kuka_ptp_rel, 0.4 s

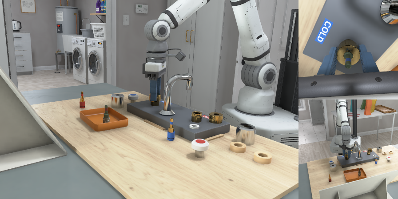R joints -14 20 108 0 53 -138, 533 115 875, -1 0 -100, 47 88 0, 39. Torso joints 359. Camera 765 1055 1117, -21 -94 -26, -98 21 3

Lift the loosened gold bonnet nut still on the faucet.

PTP_REL {A1 -0.14, A2 0.05, A3 0.03, A4 -0.15, A5 0.06, A6 -23.67}
GRIP(48.7)
